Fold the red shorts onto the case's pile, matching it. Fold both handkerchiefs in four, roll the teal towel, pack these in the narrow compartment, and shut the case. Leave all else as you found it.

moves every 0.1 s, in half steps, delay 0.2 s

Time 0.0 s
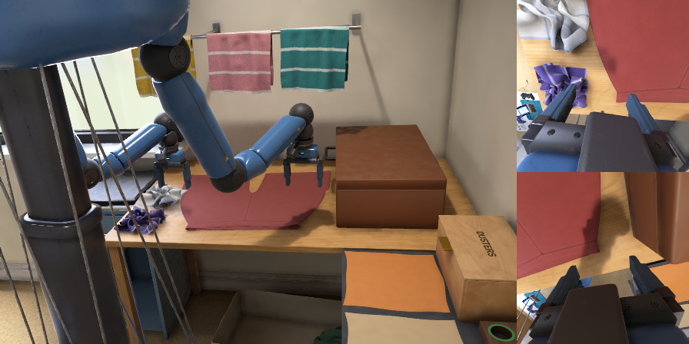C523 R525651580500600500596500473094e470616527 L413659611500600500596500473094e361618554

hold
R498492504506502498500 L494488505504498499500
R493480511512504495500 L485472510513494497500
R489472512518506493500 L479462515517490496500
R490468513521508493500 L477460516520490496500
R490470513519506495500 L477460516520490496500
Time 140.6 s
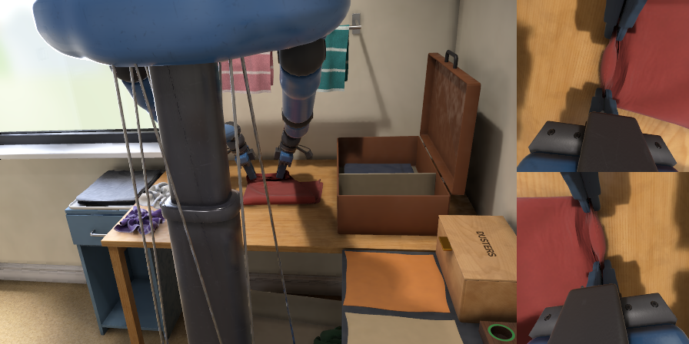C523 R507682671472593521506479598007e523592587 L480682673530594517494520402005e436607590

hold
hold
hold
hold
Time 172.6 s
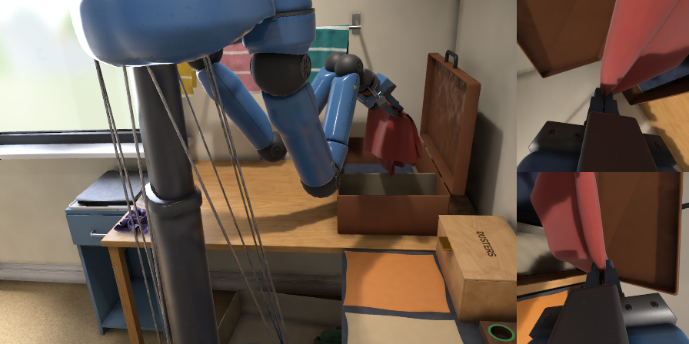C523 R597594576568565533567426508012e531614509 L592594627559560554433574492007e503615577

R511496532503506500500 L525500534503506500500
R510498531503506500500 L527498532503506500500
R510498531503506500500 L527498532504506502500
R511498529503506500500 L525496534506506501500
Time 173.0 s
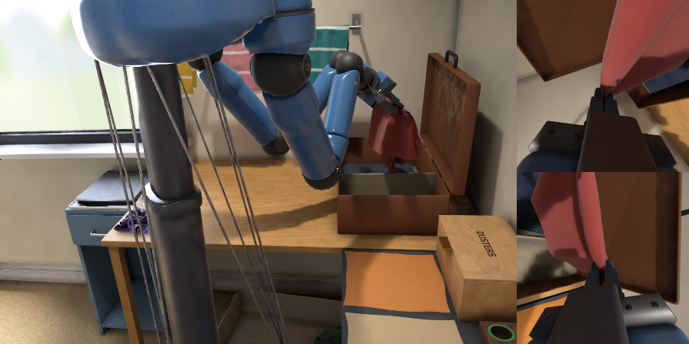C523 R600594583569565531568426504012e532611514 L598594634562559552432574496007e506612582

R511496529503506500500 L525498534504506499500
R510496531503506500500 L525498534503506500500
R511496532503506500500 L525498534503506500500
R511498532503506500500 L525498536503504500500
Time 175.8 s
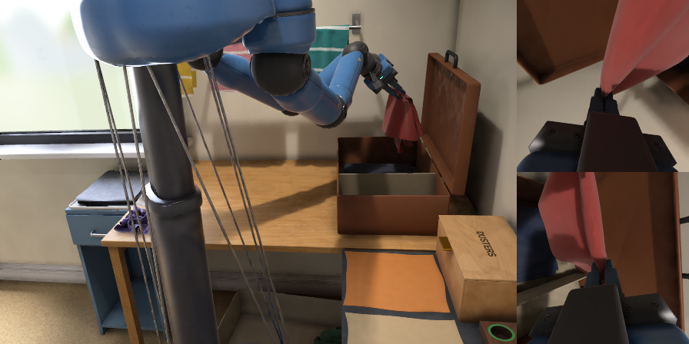C523 R614593623572566522569428491012e540580541 L621593675567559545431572509007e520587606

hold
hold
hold
hold
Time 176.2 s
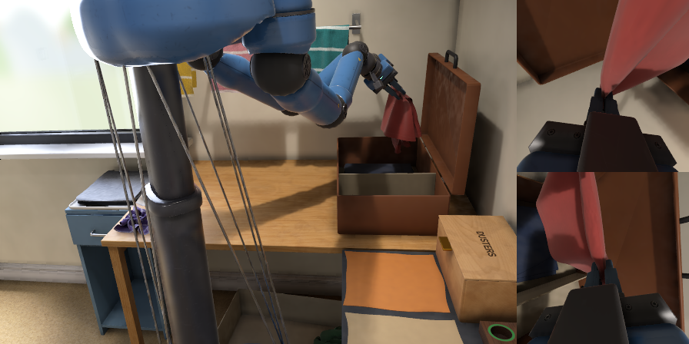C523 R614594623572566522569428491012e540580541 L621594675567559545431572509007e520587606

hold
hold
hold
hold
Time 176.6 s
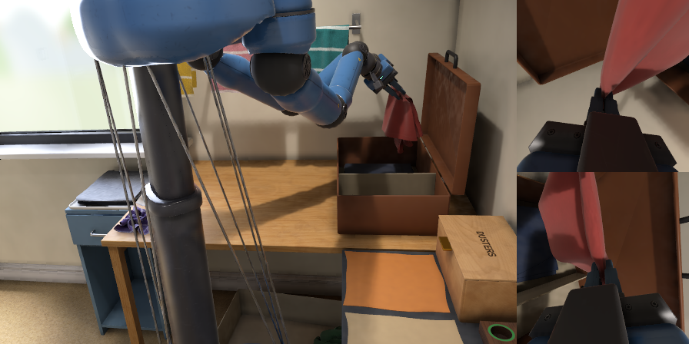C523 R614593623572566522569428491012e540580541 L621593675567559545431572509007e520587606

hold
hold
hold
hold
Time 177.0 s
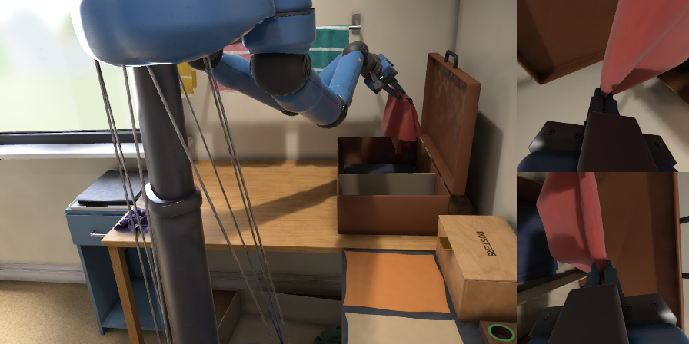C523 R614593623572566522569428491012e540580541 L621594675567559545431572509007e520587606

hold
hold
hold
hold
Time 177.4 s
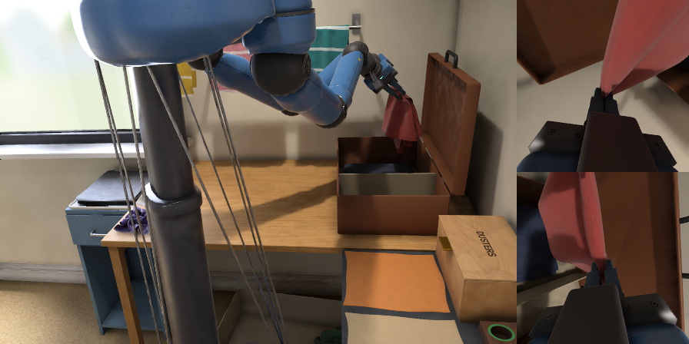C523 R614593623572566522569428491012e540580541 L621594675567559545431572509007e520587606

hold
hold
hold
hold
hold
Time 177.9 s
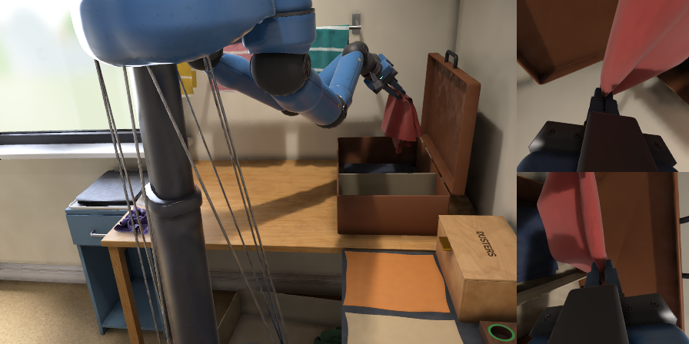C523 R614593623572566522569428491012e540580541 L621594675567559545431572509007e520587606

R502500496501502502500 L500500500502500499500
R511504494500504500500 L509504498502502499500
R518510493497506500500 L517510499500504500500
R513508494498506501500 L514506498
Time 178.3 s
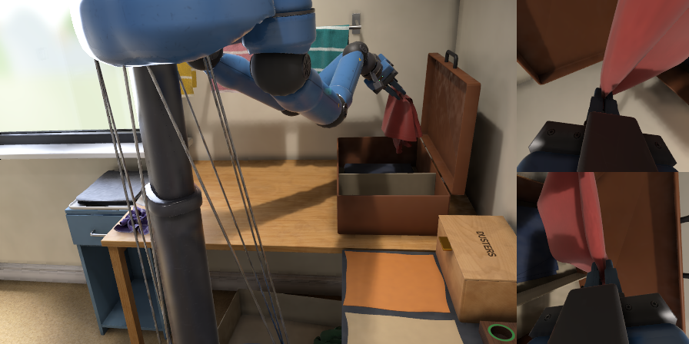C523 R615594623572566521569428490012e541579541 L622594675568559544431572510007e520587606

hold
hold
L499498498
hold
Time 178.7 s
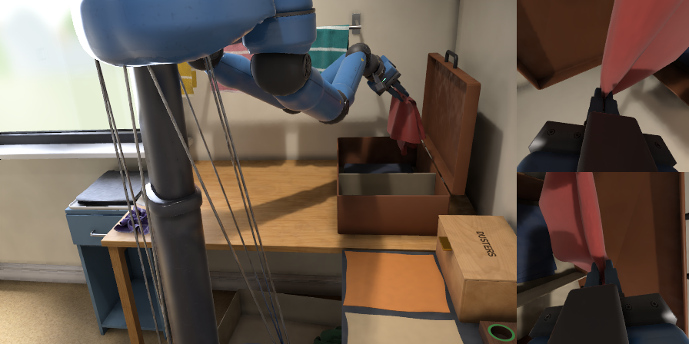C523 R617595623572567519569428489012e542577541 L624595675569559543431572510007e521586606

R499500496 L499500498
R499510496e500516497 L500510500e500512500
R499524496e499530498 L500526500e500528500
R500540497e499542498 L500540500e500540500
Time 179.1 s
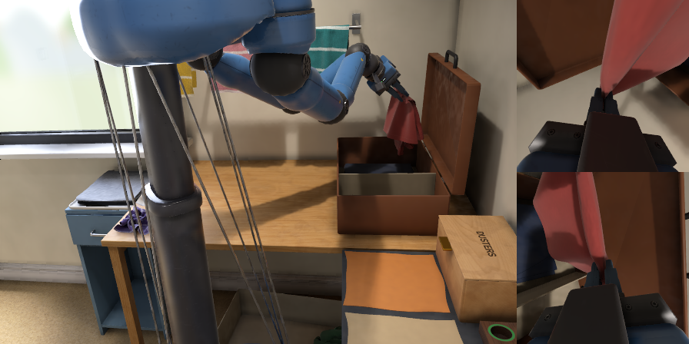C523 R616596623572566519569428489012e542578541 L624596675569559543432572510007e521587606

R500548497e500546497 L500548500e499546498
R499550496e499548496 L500552500e499546498
R499542496e499544498 L500544500e499542498
R497536497e500542500 L499536498e500540500
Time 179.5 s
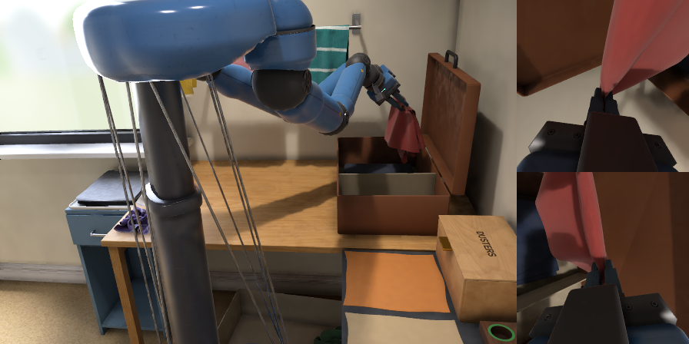C523 R616608623572567519569428489012e542587541 L624608675569559543431572510007e521596606

R497536497e500542500 L499536498e500542500
R499538496e499544498 L499538498e500542500
R499538496e500544497 L500540500e500542500
R500536497e499542498 L500538500e500540500
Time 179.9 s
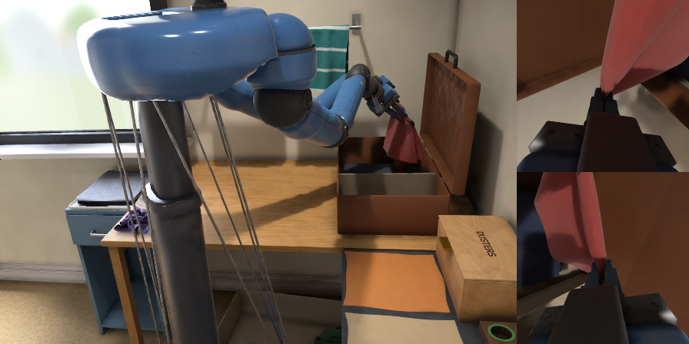C523 R616616623572566519569428489012e542597541 L624616674569559543432572510007e521605606

R500532497e500540500 L498532501e500540500
R499518496e501532502 L497518500e501532502
hold
hold
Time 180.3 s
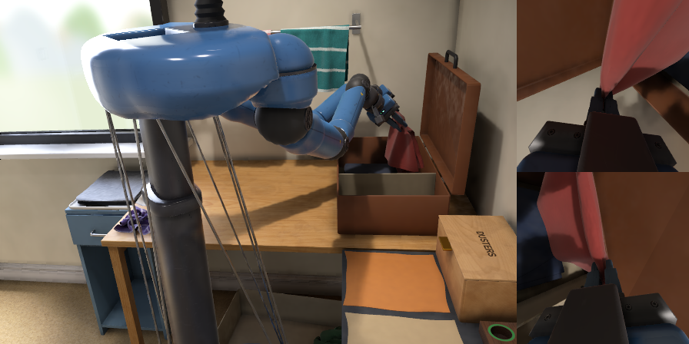C523 R617623623572566519569428489012e542605541 L624623675569559543431572510007e521613606

hold
hold
hold
hold
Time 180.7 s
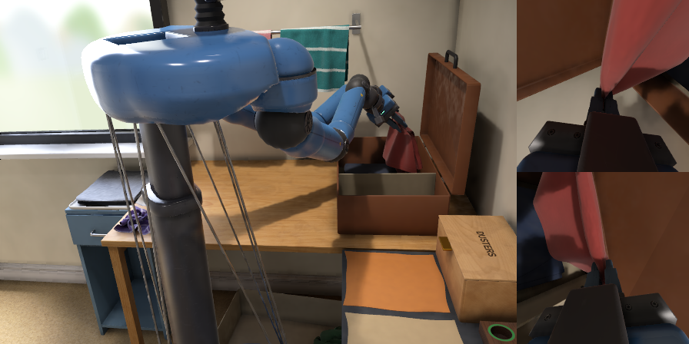C523 R616623623572566519569428489012e542605541 L624622674569559543432572510007e521613606

R496514498500500503500 L498516501500502503500
R492528499497502505500 L494530502499502506500
R490536498497504505500 L491536502499502506500
R490536498498504507500 L493536501499502506500
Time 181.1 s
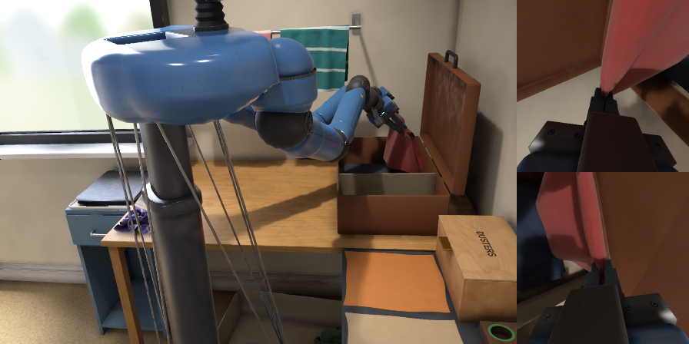C523 R616626623571568518570429490012e542604542 L623626675568561541430571511007e521614607

R490536498498502507500 L493536501499502508500
R489532499498502507500 L490534500499502508500
R486532499498502510500 L486532502501500507500
R484530500499502511500 L483532501500500510500
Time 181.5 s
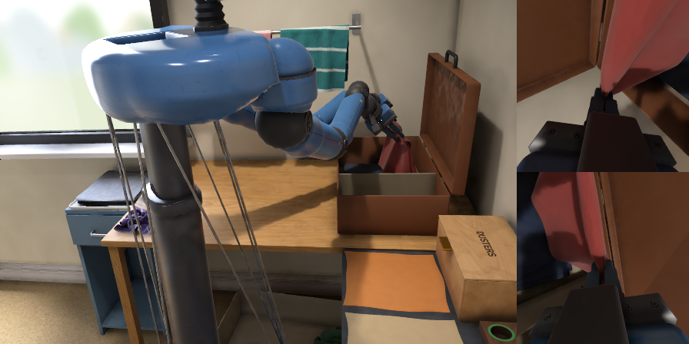C523 R614634623568572515573433489012e541604542 L622633675565565539427567511007e520614607

R482528500500502510500 L481528503500502510500
R480526501500502510500 L481526503500502510500
R480528501499502511500 L478528502500500510500
R478528502499502511500 L478528502502500512500
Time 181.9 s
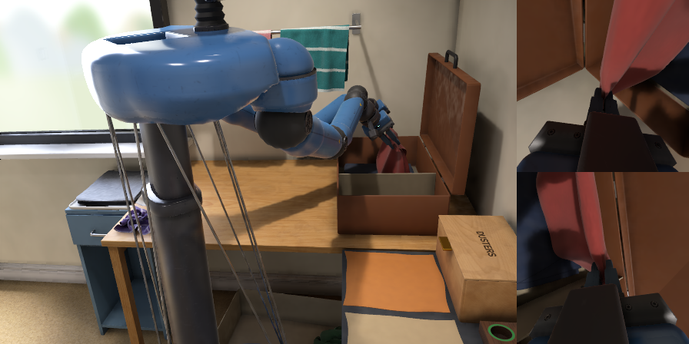C523 R610640624563576514578438489012e541603543 L618640676561569538422562512007e519616607

R477528501499502511500 L478530502502502512500
R480526501500502510500 L481528503500502510500
R487516500501500507500 L488516502
L497504500500500503500
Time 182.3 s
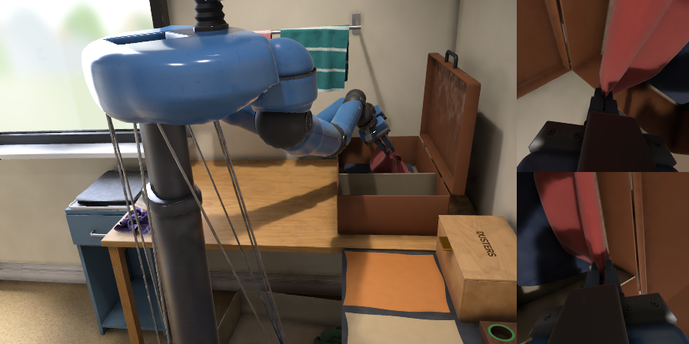C523 R606646624557581513582444488012e541602544 L613646676556574538418555512007e518617607

hold
hold
hold
hold
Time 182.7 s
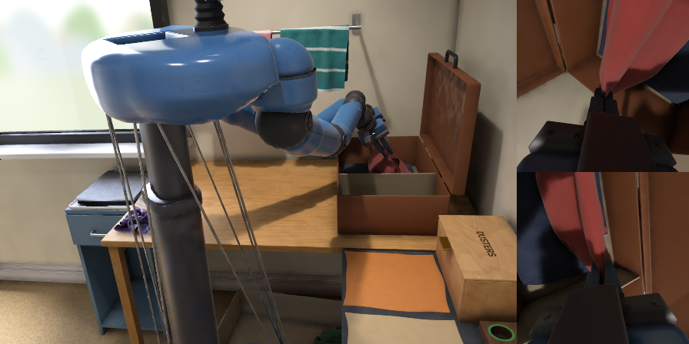C523 R605647625556582513583445488012e541602543 L613647676555575538417555512007e518617607

hold
R503484497502500499500 L503484500502500499500
R507470496502500496500 L506468498502498496500
R507464496501498494500 L507462496502498493500
R509464498502498493500 L507464499502498493500
R509464498503498495500 L507464499502498493500
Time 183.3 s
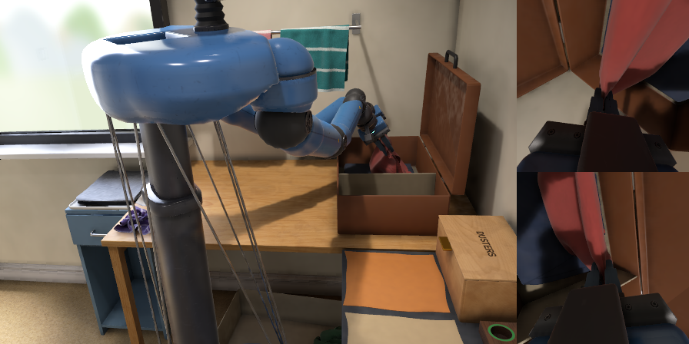C523 R606642624558580514582443489012e541603543 L614642676557573539419557512007e518617607

R509464498503500495500 L509462498
R509464498502500493500 L509464498502498496500
R510462497502498493500 L510464500502498493500
R510462497502498496500 L512464498502500493500
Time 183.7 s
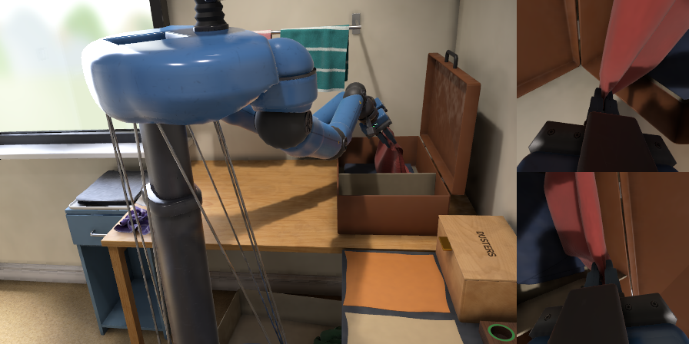C523 R608635624561578516579440488012e541603542 L616635676559571540421560512007e519615607

R513464497502498496500 L513462497502500496500
R515464496502498493500 L514464498502498496500
R516464494502498493500 L516466497501498494500
R517464496502498496500 L517464496501500494500
